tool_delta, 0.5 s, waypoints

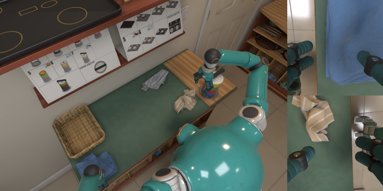R 307 863 643, 0 100 0, 54 0 -84, 55, tips 0 -37 145, 12 35 146, -12 36 146. L -260 1059 188, -8 99 10, -59 -13 80, 60, tips 0 39 145, 12 -38 147, -12 -38 146. Base. Camera 1148, -2 83 56, 100 3 0

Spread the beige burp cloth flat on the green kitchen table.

R500500500500500500501i500500500m500500500 L486592383513498506499t500500500i500499500m500499500 B500500500
